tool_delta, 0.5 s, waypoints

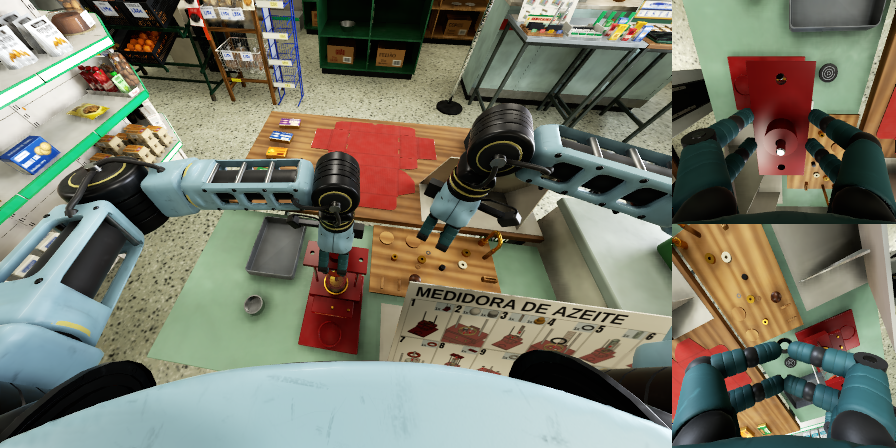R 204 399 241, 0 100 0, -56 0 -83, 5, tips 19 -10 110, 19 11 110, -19 6 108, -19 -7 108. L 1 453 217, 0 100 -1, 16 1 99, 54, tips 19 32 130, 19 -38 131, -19 -38 131, -19 32 130. Base. Camera 730, 0 84 55, 100 0 0

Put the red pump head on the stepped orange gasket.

R500501500500500500495t500503498i500495497m500498499r500502499 L500499507500501499485t500487497i500526495m500526495r500477494 B500500500
